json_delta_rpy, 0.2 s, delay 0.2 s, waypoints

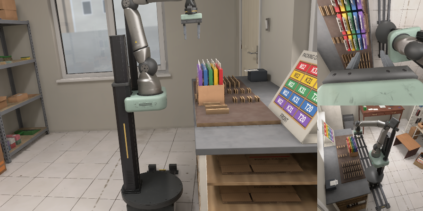R 303 -104 1208, 0 0 -100, -100 8 0, 60. Base. Camera 162 -1702 1251, -4 97 -25, 100 3 -7

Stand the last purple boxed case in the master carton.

{"done": true}
